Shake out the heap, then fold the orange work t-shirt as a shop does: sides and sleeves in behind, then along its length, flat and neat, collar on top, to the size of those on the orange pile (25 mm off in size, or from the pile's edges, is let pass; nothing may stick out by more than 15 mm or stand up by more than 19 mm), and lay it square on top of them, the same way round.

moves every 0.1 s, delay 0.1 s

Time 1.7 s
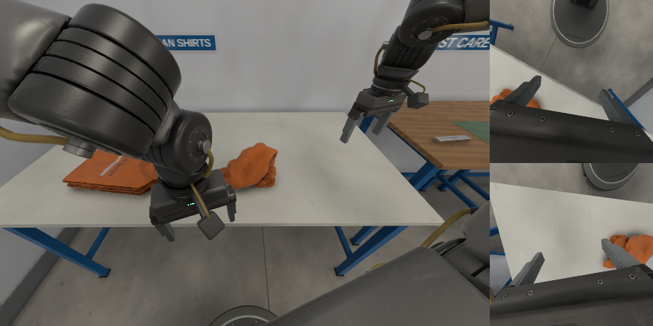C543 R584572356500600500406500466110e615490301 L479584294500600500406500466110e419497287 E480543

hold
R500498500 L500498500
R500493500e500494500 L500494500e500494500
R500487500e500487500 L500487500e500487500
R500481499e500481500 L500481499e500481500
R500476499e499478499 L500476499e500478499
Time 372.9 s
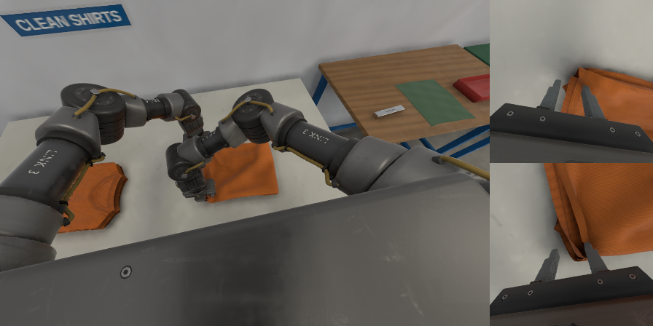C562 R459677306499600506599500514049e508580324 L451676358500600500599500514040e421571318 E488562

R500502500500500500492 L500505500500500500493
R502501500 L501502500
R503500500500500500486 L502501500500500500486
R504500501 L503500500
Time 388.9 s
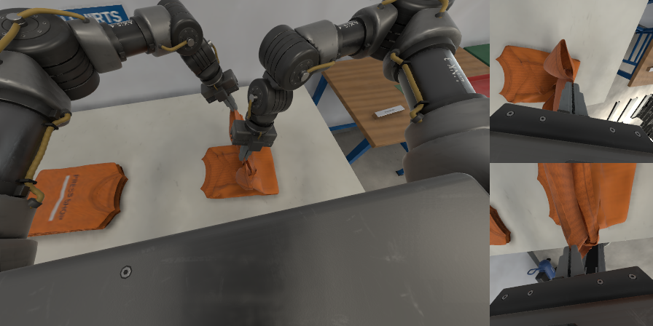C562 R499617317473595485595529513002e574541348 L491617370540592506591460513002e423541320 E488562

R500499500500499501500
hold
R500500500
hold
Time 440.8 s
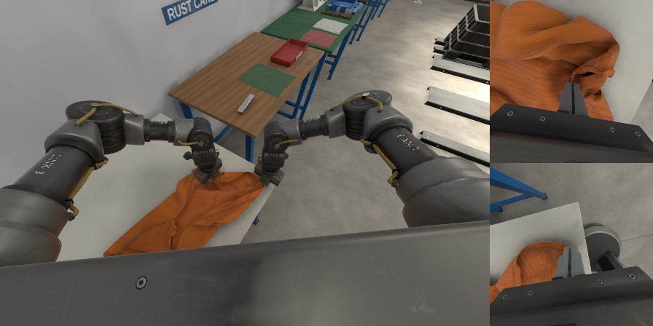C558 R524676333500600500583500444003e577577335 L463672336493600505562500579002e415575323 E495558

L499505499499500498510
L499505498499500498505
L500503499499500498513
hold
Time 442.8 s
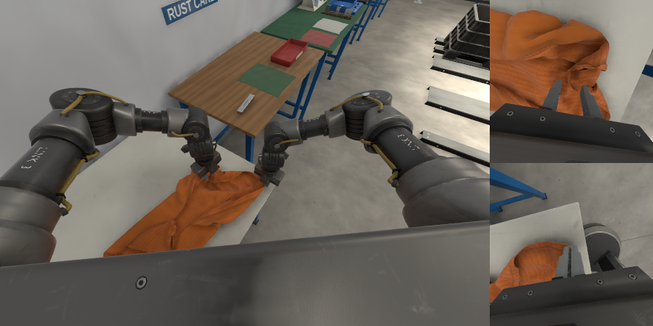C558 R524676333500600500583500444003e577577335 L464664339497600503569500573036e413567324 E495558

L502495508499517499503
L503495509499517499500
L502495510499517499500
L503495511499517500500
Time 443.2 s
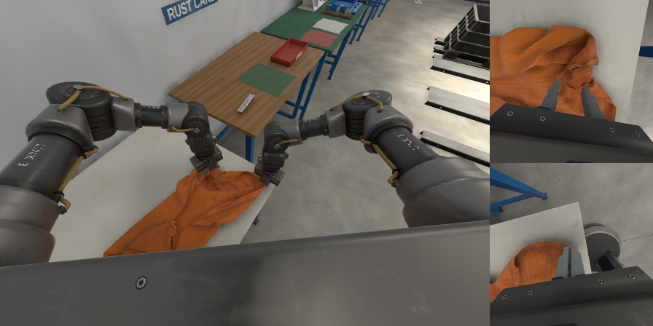C558 R524676333500600500583500444003e577577335 L465662342498600502584500554039e415565325 E495558

L503496512499517500500
L503497512499517499500
L502497511499517499500
L502498510499517499500
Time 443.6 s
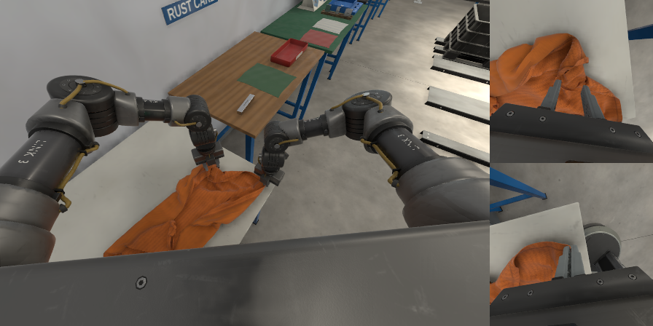C558 R524676333500600500583500444003e577577335 L466660347499600501595500532039e417562326 E495558

L503498510499517499500
L503499509500516500500
L502499508500516500500
L502501507500516500500
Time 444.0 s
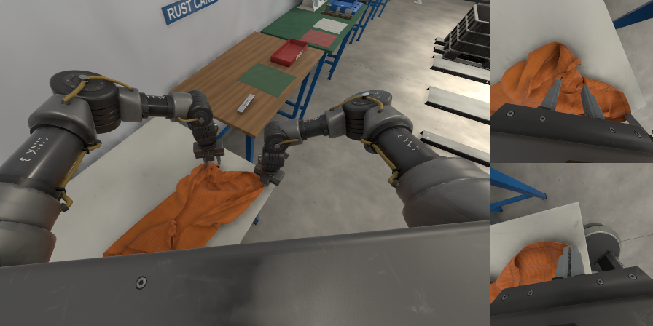C558 R524676333500600500583500444003e577577335 L467660351500600500600500508039e420560327 E495558

L502501507500515500500
L502502507500514500500e509495502
L502503506500514500503
L502504507500515500500
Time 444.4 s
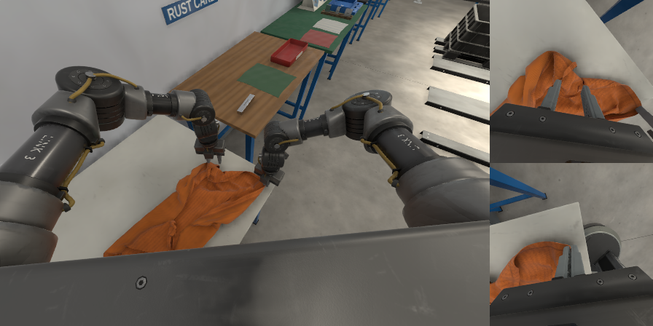C558 R524676333501600500583500444003e577577335 L468661354500600500599500487039e423559327 E495558

L502505506500515500500
L501506506500515500500
L502506505500515500500
L502507505500514500500
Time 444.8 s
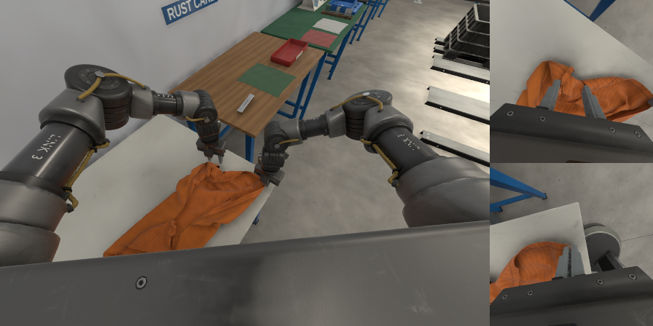C558 R524676333500600500583500444003e577577335 L468663356500600500594500466042e427559328 E495558

L502508505501514500500
L501508504500513500500
L501506504500511500500
L501505503500509500500
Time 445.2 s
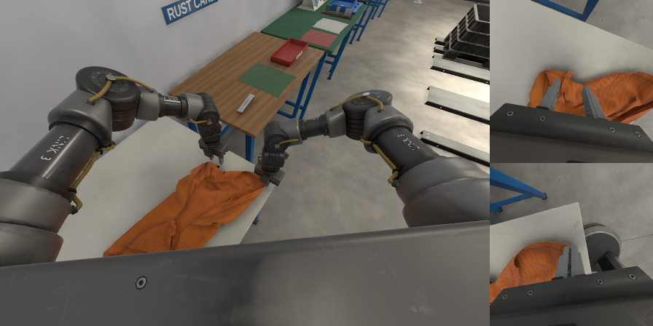C558 R524676333500600500583500444003e577577335 L469666358500600500586500449042e430560328 E495558

L501504502500506500500
L500502500500503500500
L500500500
hold
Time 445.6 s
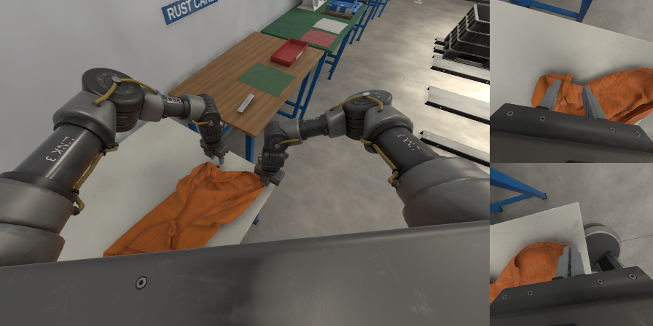C558 R524676333500600500583500444003e577577335 L469667359500600500583500444042e431561328 E495558

hold
L500502500500500499497
L500504501
L499507502
L498509503501500500488
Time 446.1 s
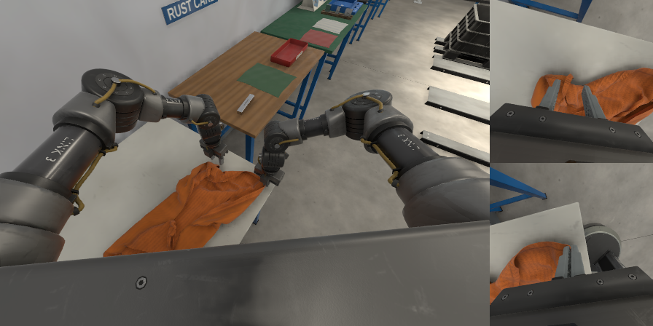C558 R524676333500600500583500444003e577577335 L469668359501600500583499444039e431562328 E495558

L498512503
L499513503
L500513502
L500514500
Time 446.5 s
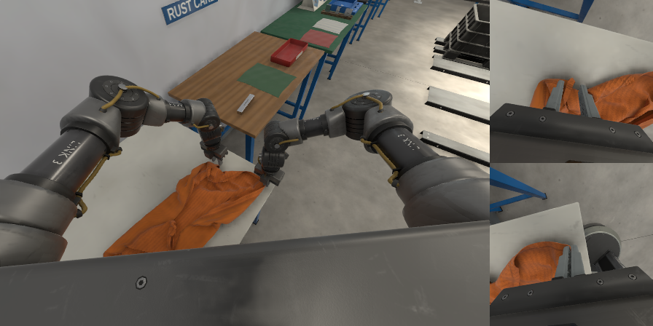C558 R524676333500600500583500444003e577577335 L468673360501600500583500444029e432566327 E495558

L500514500
L500514500
L500513499
L500511499
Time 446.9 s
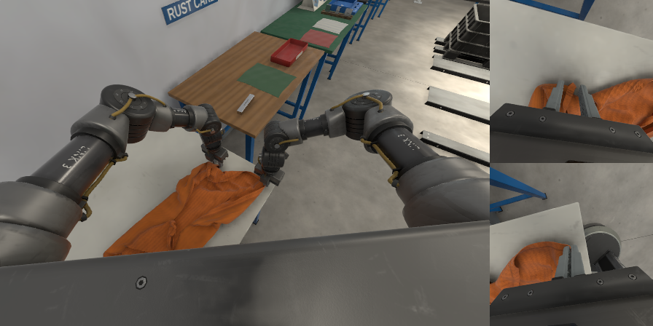C558 R524676333500600500583500444003e577577335 L468679360501600500583500444029e434571326 E495558

L499508500
L499506500
hold
hold
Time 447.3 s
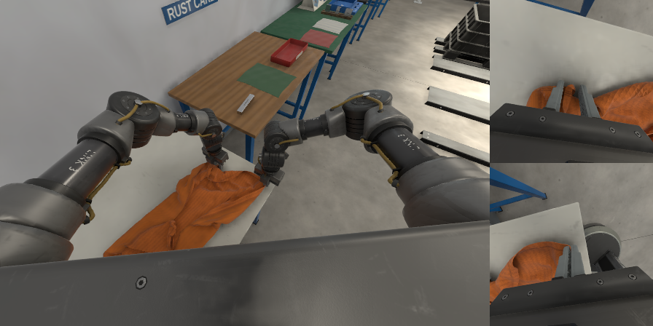C558 R524676333500600500583500444003e577577335 L468682360501600500583500444029e435573326 E495558

L500500500
hold
L500500500500500500492
hold
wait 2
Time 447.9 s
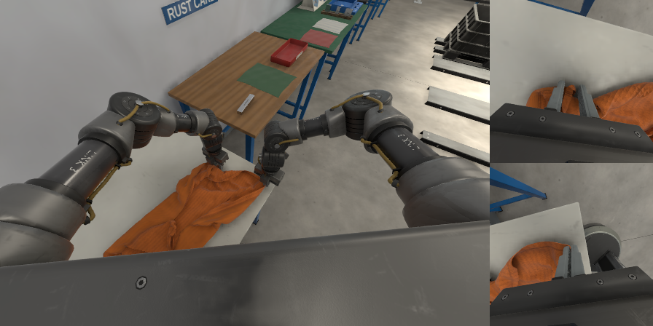C558 R524676333500600500583500444003e577577335 L468682360501600500583500444021e435573326 E495558

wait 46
L500500499500500500492
hold
hold
hold
L500500500500500500495
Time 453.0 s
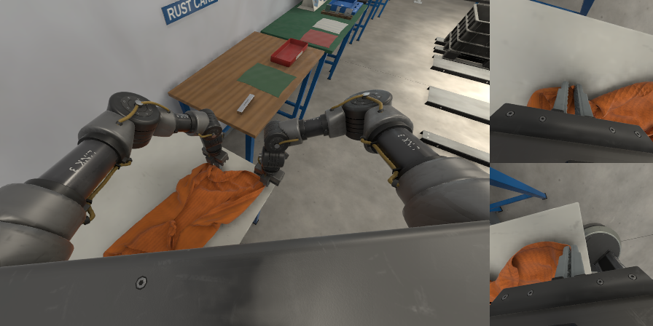C558 R524676333500600500583500444003e577577335 L468682360501600500583500444013e435573326 E495558

hold
L500500500500500500495
hold
hold
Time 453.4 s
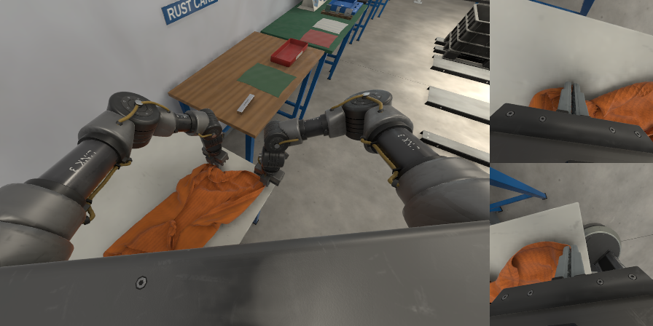C558 R524676333500600500583500444003e577577335 L468682360500600500583500444003e435573326 E495558

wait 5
L500499502
L499497504
L498494506
L497492508
L496491511
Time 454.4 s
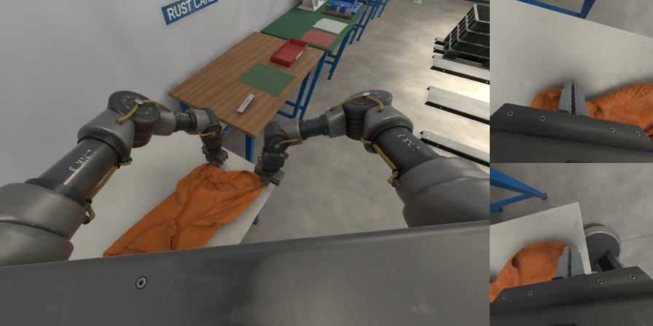C558 R524676333500600500583500444003e577577335 L468680362501600500583500444003e435571326 E495558

L495492512499500501500
L494493513e506502499
L495494513e504505498
L493495513
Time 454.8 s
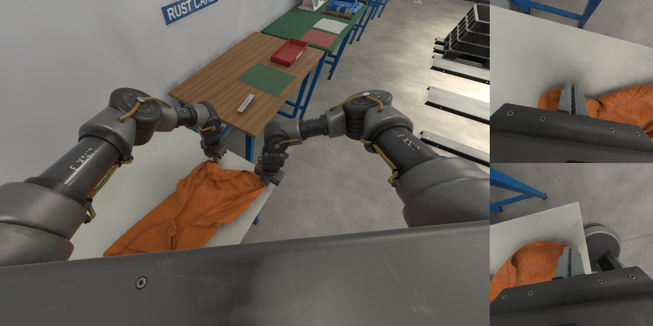C558 R524676333500600500583500444003e577577335 L465677367500600500583500444003e437572326 E495558

L493495514
L492495516501501500500
L493496515
L493498514
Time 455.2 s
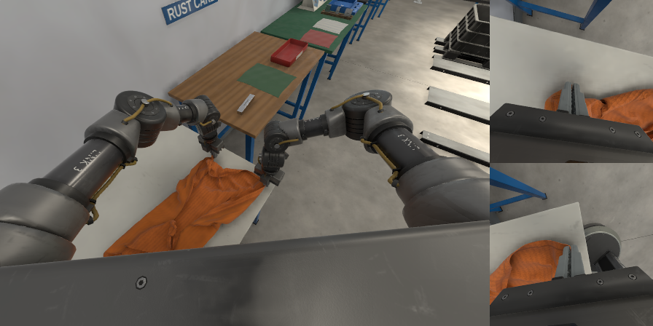C558 R524676333500600500583500444003e577577335 L463675373500600500583500444003e440572326 E495558

L493499512e514511496
L494499509e513512497
L496500506e510507498
L498500504
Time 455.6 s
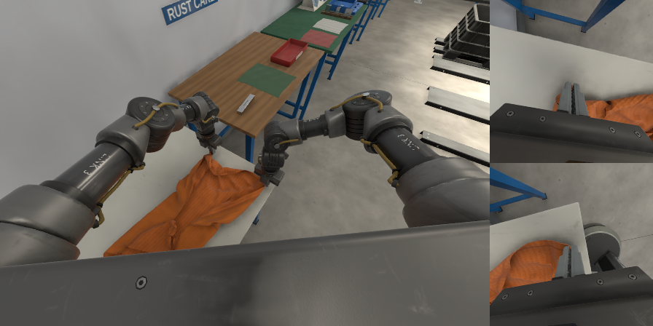C558 R524676333500600500583500444003e577577335 L460675377500600500583500444003e445576324 E495558

hold
hold
hold
hold
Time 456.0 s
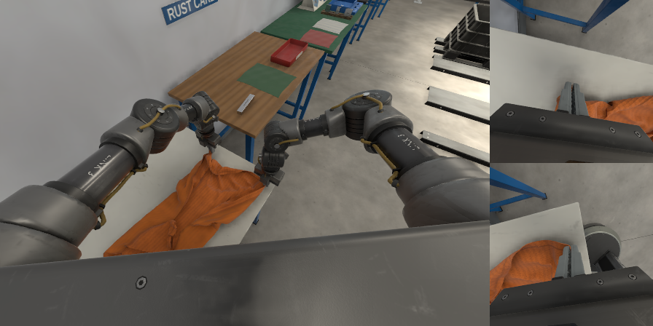C558 R524676333500600500583500444003e577577335 L460675378500600500583500444003e445576324 E495558

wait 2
R501498499 L498498501501500500500
R501496499 L495497502503500500500
R500493499 L492495504506500500500
R499491498 L491492506509500500500
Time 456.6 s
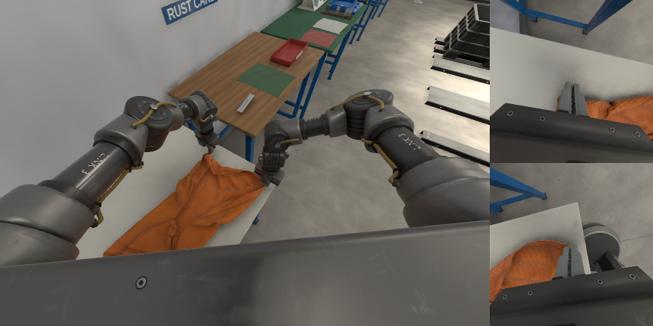C558 R524675333500600500583500444003e577576335 L458674379500600504583503444003e439574325 E495558

R499489497 L489489508510500500500
R500488496 L489488509511501500500
R501488497 L488489509512501500500
R500488497500500501500 L488490509512501500500
